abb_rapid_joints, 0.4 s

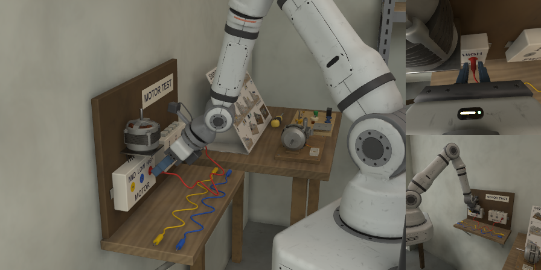R joints -1 35 127 -40 -30 16, 609 84 119, 62 34 -71, 48 -88 0, 22. Torso joints 544. Base. Camera -320 820 619, 68 -65 -33, -69 -72 -1
MoveAbsJ [-1.2,35.5,127.1,-39.9,-30.4,15.7], vmax, fine, tool0;
g_MoveTo 21.7;
Set_torso [543.8];
Set_base [0.0,0.0,0.0];

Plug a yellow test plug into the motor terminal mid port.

MoveAbsJ [-0.8,32.9,129.2,-41.3,-30.2,16.6], vmax, fine, tool0;
g_MoveTo 27.7;
